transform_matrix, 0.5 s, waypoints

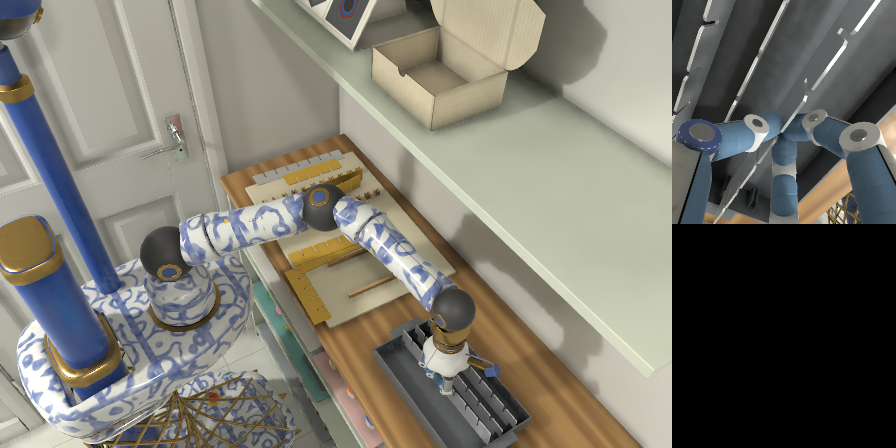R 396 -486 66, 5 -1 -100, -99 11 -5, 0, tips 0 -10 144, 5 3 143, -6 3 143. Base. Camera -113 -831 1126, 41 56 -72, 80 -60 -1
matrix: -0.114 -0.992 0.046 0.396 -0.993 0.114 -0.011 -0.486 0.006 -0.047 -0.999 0.066; gripper: 0.000; thumb: 0.000 -0.010 0.144; index: 0.005 0.003 0.143; middle: -0.006 0.003 0.143
base: 0.000 0.000 0.000

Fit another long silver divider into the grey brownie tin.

matrix: -0.114 -0.992 0.045 0.395 -0.993 0.113 -0.023 -0.487 0.018 -0.047 -0.999 0.049; thumb: 0.000 0.002 0.138; index: -0.007 -0.004 0.135; middle: 0.008 -0.005 0.134
base: 0.000 0.000 -0.001
